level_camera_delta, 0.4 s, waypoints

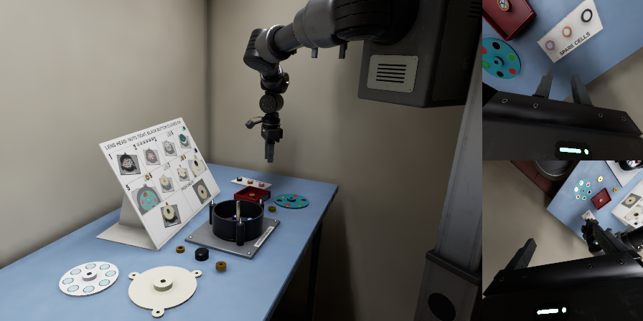R 290 -9 1198, 0 100 0, -88 0 -48, 110. L 115 371 1265, 0 100 0, -15 0 99, 35. Base. Camera 479, 1 29 96, 100 -2 0

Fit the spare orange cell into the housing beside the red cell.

R499500500500500500500 L433542484500500500500 B500500500
